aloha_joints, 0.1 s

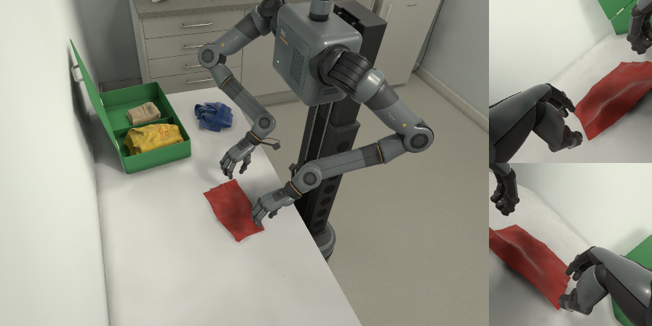R joints 52 25 -115 112 -10 -85 119, 335 65 75, 17 3 -98, 96 21 17, 38, tips 17 19 123, 26 74 125, 6 74 125, -15 75 121. L joints -49 37 -17 125 -19 -25 46, 318 293 76, 18 0 -98, -98 2 -18, 39, tips 17 -19 123, 26 -75 124, 6 -75 125, -15 -75 121. Torso joints 747. Base. Camera 724 977 1106, -30 -65 -70, -93 38 5
[-0.855, 0.643, -0.300, 2.178, -0.338, -0.428, 0.806, 0.41, 0.017, -0.019, 0.123, 0.026, -0.075, 0.124, 0.006, -0.075, 0.125, -0.015, -0.075, 0.121, 0.907, 0.432, -2.010, 1.948, -0.168, -1.488, 2.069, 0.40, 0.017, 0.019, 0.123, 0.026, 0.074, 0.125, 0.006, 0.074, 0.125, -0.015, 0.075, 0.121, 0.747, 0.000, 0.000, 0.000]

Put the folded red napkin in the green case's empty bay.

[-0.840, 0.755, -0.276, 2.214, -0.238, -0.468, 0.817, 0.43, 0.017, -0.017, 0.123, 0.026, -0.075, 0.124, 0.006, -0.075, 0.125, -0.015, -0.075, 0.121, 1.000, 0.496, -2.023, 1.981, -0.137, -1.325, 1.995, 0.42, 0.017, 0.019, 0.123, 0.026, 0.075, 0.125, 0.006, 0.075, 0.125, -0.015, 0.076, 0.121, 0.747, 0.000, 0.000, 0.000]
